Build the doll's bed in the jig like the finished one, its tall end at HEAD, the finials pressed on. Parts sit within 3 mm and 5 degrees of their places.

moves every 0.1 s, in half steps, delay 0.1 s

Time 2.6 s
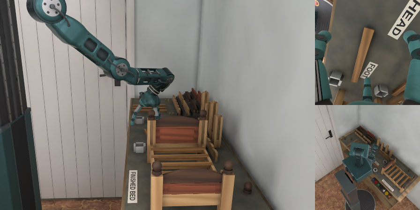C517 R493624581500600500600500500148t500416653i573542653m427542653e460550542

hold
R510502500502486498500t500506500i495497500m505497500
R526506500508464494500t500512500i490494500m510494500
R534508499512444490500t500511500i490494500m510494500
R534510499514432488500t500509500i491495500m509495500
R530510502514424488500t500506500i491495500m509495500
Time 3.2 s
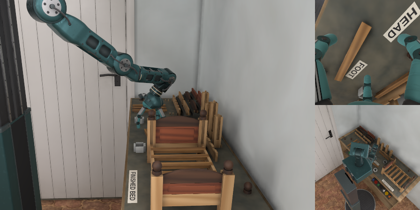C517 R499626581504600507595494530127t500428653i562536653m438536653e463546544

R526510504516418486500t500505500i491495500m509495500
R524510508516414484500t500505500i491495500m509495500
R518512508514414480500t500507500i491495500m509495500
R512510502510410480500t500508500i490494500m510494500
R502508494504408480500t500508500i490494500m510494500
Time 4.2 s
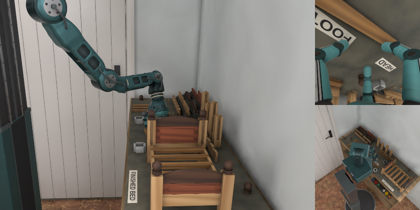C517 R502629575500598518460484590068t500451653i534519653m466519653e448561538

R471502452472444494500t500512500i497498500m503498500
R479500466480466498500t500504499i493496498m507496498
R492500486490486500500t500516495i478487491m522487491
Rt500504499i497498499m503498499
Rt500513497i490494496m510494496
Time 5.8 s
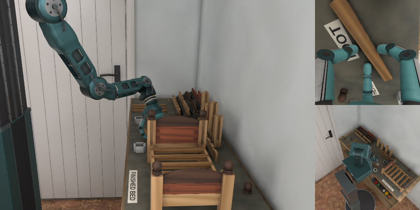C517 R497634566500600500431500572044t500470652i526515652m474515652e439568533

Rt500504500i496498500m504498500
Rt500504500i496498500m504498500
R500504500t500504500i496497500m504498500
Rt500504500i495497500m504498500
Rt500504500i498499500m504498500
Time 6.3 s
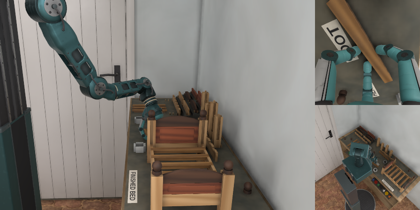C517 R497635566500600500431499572034t500476652i524514653m479512652e439568533

Rt500499500i499500500m504497500
Rm505497500
Rm505497500
Rm501499499
Rt500504499i494496498m505497497
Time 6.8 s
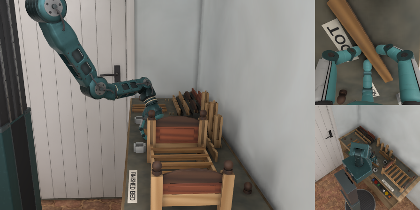C517 R497635567500600501430499572031t500476652i524514653m483510653e439568533

Rt500507498i490494496m509495495
Rt500509497i487493495m511494495
hold
R502500498500500498500
R500484498
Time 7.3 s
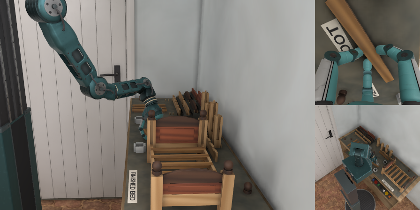C517 R497635567499600500431499572024t500482651i524514652m486508651e439568533

R496466494
R480454476500502500500
R461454455500504500500
R447466429500506500500
R443478413500506500500
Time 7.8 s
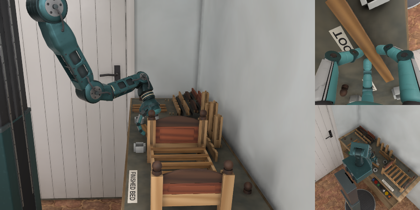C517 R494628563500600501431500573024t500483651i524514653m487508651e434572527

R444492401500506500500
R450500395498508500500
R460502393498508502500
R470500390498506502500
R482500386498506500500
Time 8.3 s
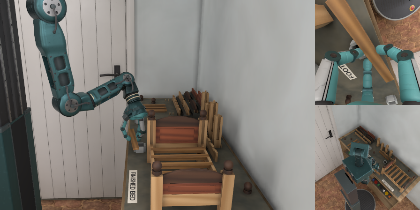C517 R479624535501600501437500577024t500483650i524514653m487508651e416579508

R492500386498508500500
R502500390500508500500
R512504396500506498500
R520512400498506498500
R525520406496506500500
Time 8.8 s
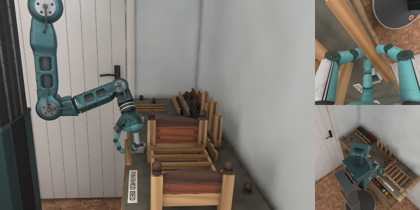C517 R477624505501600501441499581023t500483650i524514653m487508651e404579502

R525530430498504500500
R519538456
R512526478
hold
R500500500
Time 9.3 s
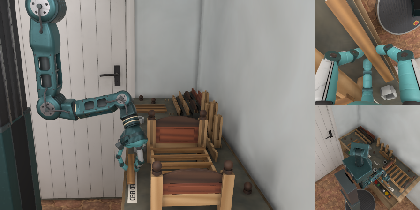C517 R482631488500600501444499583023t500483650i524514653m487508651e406579503

hold
hold
R504504502500502506500
R506510504500504512500
R506512502
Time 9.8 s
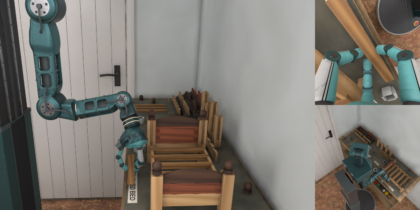C517 R482632488499600500444499583023t500483650i524514653m487508651e407579503

R504512502500502504500
R500512500
R498512500
hold
hold
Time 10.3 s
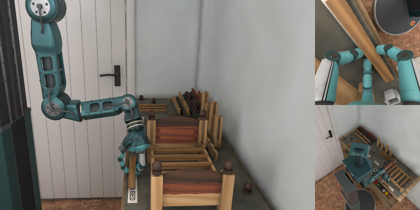C517 R483635489494600500446497584023t500483650i524514653m487508651e411579503

hold
Rt500501499i489493495m505497497
Rt500494501i495497498m497502500
Rt500486502i503501499m487507501
Rt500485502i505503500m485509502
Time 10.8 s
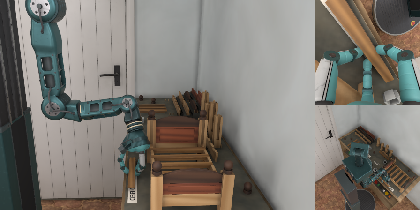C517 R483635489495600500446497584027t500480651i524514653m485509651e410579503

Rt500486502i506503500m485509501
Rt500489501i504502500
Rt500491501m493504501
Rm495503501
R500492500t500502501i496498500m502499501
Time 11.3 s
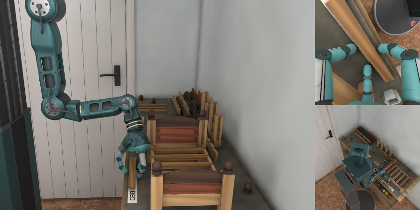C517 R483635489495600500446497584053t500465652i530517652m470517652e410579503

R500474500m503498500
R492452512500496500500t500505500
R475436532500488500500t500506500i497498500m505497500
R457432557500478500500t500503499i497498499m503498499
R447436577500470500500t500507498i492496498m508496498
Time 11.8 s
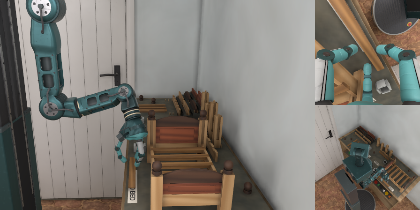C517 R479624493495600500441497581043t500470653i525515652m474515652e408579503

R447446589502464500500t500501500i499500500m501499500
R455452593502460500500t500504499i497498499m504498499
R472458598502454500500t500498501i503502501m498501501
R492460604502446500500
R522466604504440500500t500498501
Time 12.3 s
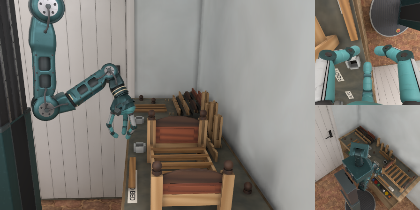C517 R468610518497600498415498553036t500473652i522513651m477513652e401579499

R556474597504438500500
R585486579504440498500
R603498558504446498500
R611514538502454498500
R610530524502462498500
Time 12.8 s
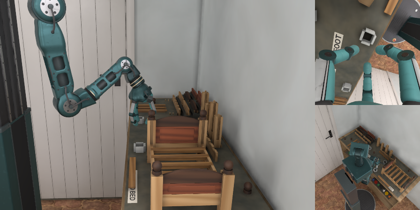C517 R487606539498600499400498502039t500472653i524514652m476514652e418578509

R592542515504472498500
R562548507502482496500
R534540503502490496500
R512520500
hold
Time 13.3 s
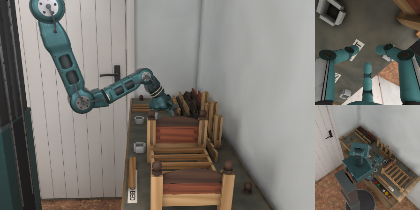C517 R505616542499600499402499482039t500472653i524514652m476514652e430576513

hold
hold
B496500505
B487500519
R498500502 B475499537
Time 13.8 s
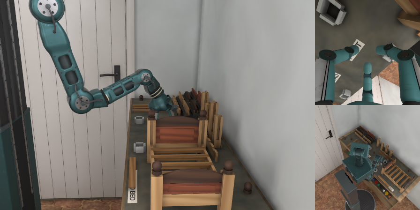C517 R504616543500600500402500481039t500472653i524514652m476514652e429576513

B468499548
R488494502 B469499546
B477499533
B490500515
R514506496 B499500506
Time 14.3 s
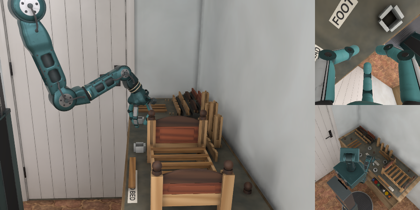C517 R480615559501600500406501467039t500472653i524514652m476514652e413576517

R516508498 B502500512
B501500525
R494498504 B500500536
B500500546
B500500554
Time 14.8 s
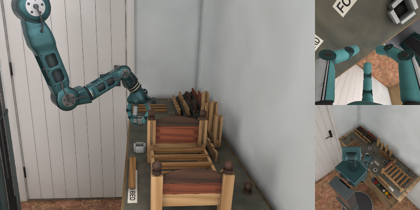C517 R478616568500600500409500460039t500472653i524514652m476514652e412576520

R502500500 B500500561
B500500567
B500500572
R498500502 B500500576
B500500579
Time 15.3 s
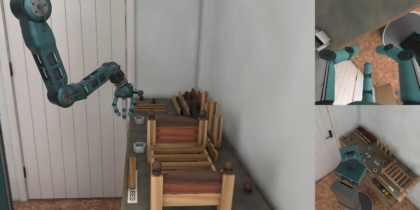C517 R459616591500600500421500438039t500472653i524514652m476514652e407576529

B500500580
B500500580
B500500578
B500500575
B500500571
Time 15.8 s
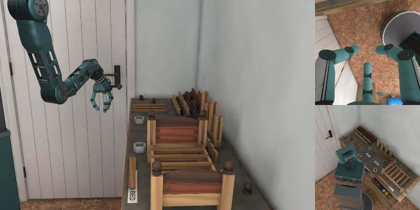C517 R428616612500600500443500418039t500472653i524514652m476514652e397576537

B500500566
B500500559
B500500551
B500500543
R502500498 B500500534
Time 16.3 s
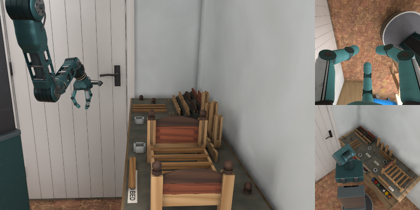C517 R402616621500600500463500407039t500472653i524514652m476514652e388576541

B500500524
B500500513
R502500500 B502500504
B511500500
B525500499
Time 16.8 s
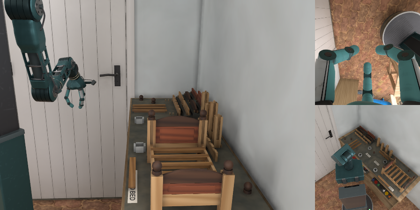C517 R395616623500600500469500405039t500472653i524514652m476514652e385576542

B539500499
B550500499
B557500499
B560500499
B557500499
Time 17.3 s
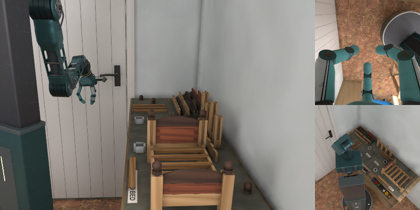C517 R407616645500600500469500405039t500472653i524514652m476514652e396576562

B551500499
B540500500
B527500500
B513500500
B503500496
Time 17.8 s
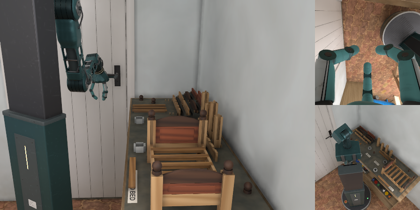C517 R418617665500600500469500405039t500472653i524514652m476514652e407576583

B499500488
B499500478
R502500500 B500500468
R506502504 B500500459
B500500450
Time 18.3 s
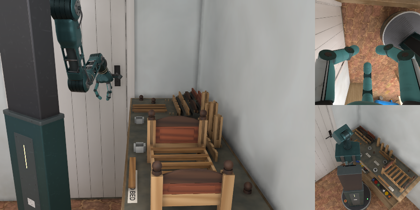C517 R427616662500600500462500408039t500472653i524514652m476514652e410576583

B500500442
B500500436
R500498496 B500500430
B500500426
B500500422
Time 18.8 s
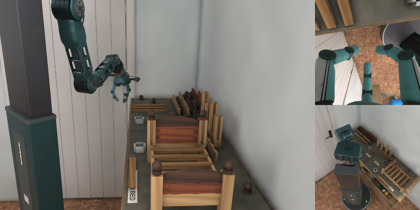C517 R454616652500600500441500419039t500472653i524514652m476514652e419576579

B500500421
B500500419
B500500420
B500500421
R500500500 B500500425
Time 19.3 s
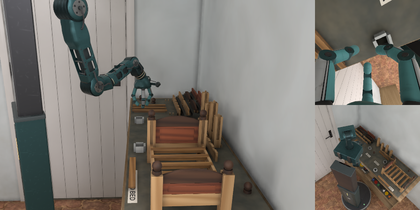C517 R484616630500600500420500441039t500472653i524514652m476514652e428576571

B500500429
B500500435
B500500441
B500500448
B500500456
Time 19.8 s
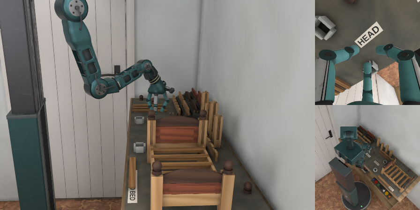C517 R502616606500600500407500462039t500472653i524514652m476514652e434576562

R500500502 B500500466
B500500476
B500500485
R498500502
hold
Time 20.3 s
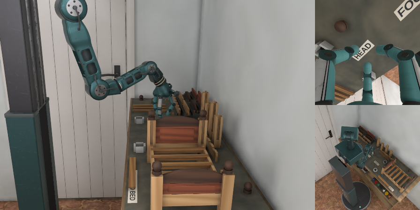C517 R508616595500600500404500472039t500472653i524514652m476514652e436576558

hold
hold
hold
R522504504
R546510509500502500500
R570516517500504500500
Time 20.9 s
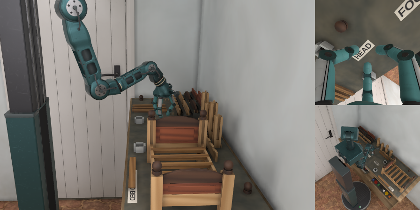C517 R509617595500600500404500472039t500472653i524514652m476514652e437576558

R582524519500504500500
R572526515500504500500
R550526511
R524516506
hold
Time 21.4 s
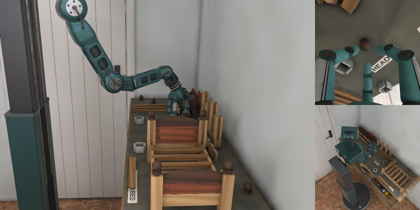C517 R526622599499600500403499475039t500472653i524514652m476514652e452569565

hold
hold
hold
R502518500
R502536500500502500500t500503500i499499500m502499500
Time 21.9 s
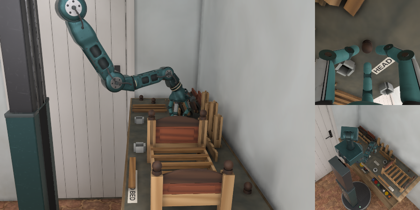C517 R528623599500600500403500475039t500472653i524514652m476514652e453569565

R500542500t500505500i497498500m504498500
R500538500t500505500
R500530500t500505500i497498500m504498500
R502520500t500505500i497498500m504498500
R500510500t500505500i497498500m504498500
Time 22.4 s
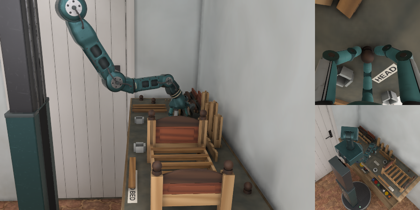C517 R528633600500600500403500476030t500477653i521512652m480512652e453569565

Rt500505500i497498500m504498500
R498500500502500500500t500505500i497498500m504498500
R500500500t500501500i496498500m500500501
Rt500504498i495497498m505497498
Rt500512493i486492492m516491491
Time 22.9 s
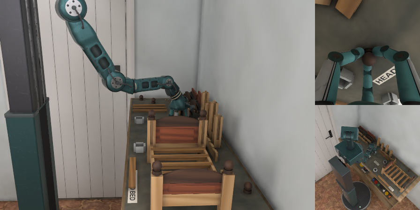C517 R529634600500600501403500476022t500483653i518510653m483510653e453569565

Rt500520489i477487485m525486483
Rt500520489i476486484m526485482
R500498500
R498482502
R496466508
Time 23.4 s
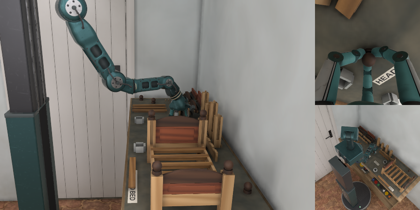C517 R529634600500600501403500476017t500486651i516509651m485509652e453569565

R485458534500496500500t500518490
R471458562498492500500
R459466589498490500500
R452476603500490500500
R448490609500490500500
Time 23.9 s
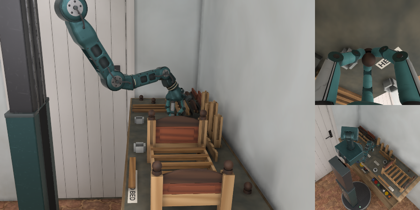C517 R523624612500600500404500471017t500486651i516509651m485509652e451568570

R450500609500488500500
R452510607500488500500
R454520601500490500500
R463532579500492500500
R475536550502494500500
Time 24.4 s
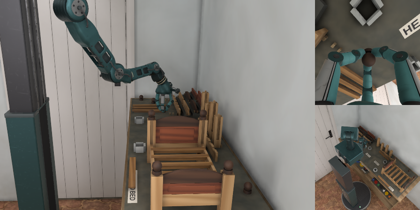C517 R511625638500600499407500462017t500486651i516509651m485509652e450562585

R488524524
hold
hold
R500500498
R500502500i476488485
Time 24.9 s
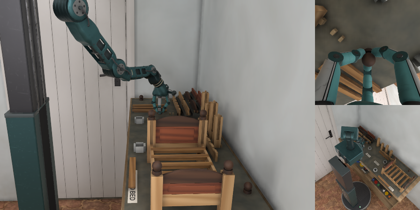C517 R506630648501600500409500459017t500486651i516509651m485509652e450559590

R502508500i476488485
R504516500i476488485
R504518500i476488485
R502516500i476488485
R500508500i476488485
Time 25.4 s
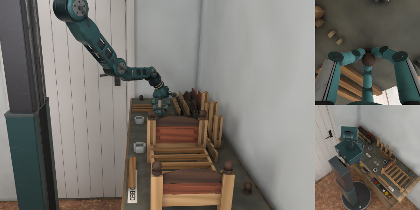C517 R506633648500600500409500459017t500486651i516509651m485509652e451558590

Ri476488485
Ri476488485
Ri476488485
Rt500513493i481491489m520489487
Rt500505498i493497497m507496497
Rt500499500i501500500m499500500
Rt500499500
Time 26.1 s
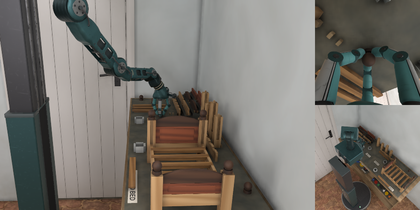C517 R506634648501600500409500459018t500485652i516509651m484509652e451558591

Rt500499500i501501500m499501500
Rt500498500i501501500m498501500
Rt500493500i505503500m495503500
Rt500488500i509505500m492505500
Ri507504500m494503500
Rt500495501i503501501
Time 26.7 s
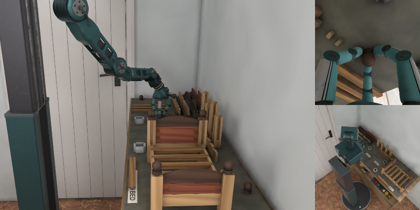C517 R506635648500600500409500459032t500477652i522513652m478512652e451558591

R502496500
R502478500
R502456498t500497500i502501500m497502500
R506430492500502500500t500494500i505503500m495503501
R514412482500504502500
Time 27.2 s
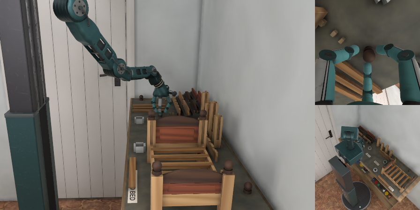C517 R507630648501600500409501459041t500471653i525514653m475515652e450559589

R533410459500510502500
R551416437498514500500m499501500
R563428423498518500500
R567438417498518502500
R569446415500520502500
